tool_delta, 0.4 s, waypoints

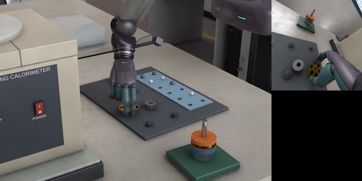R -23 602 1167, 0 100 0, 1 0 -100, 54, tips 15 12 124, 24 80 125, 6 81 125, -9 40 60, -21 39 54. Base. Camera 631, 0 43 90, 100 1 0

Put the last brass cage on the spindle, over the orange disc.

R500500473500500500485t501516498i499493499m500492498r499500498l500501498 B500500500
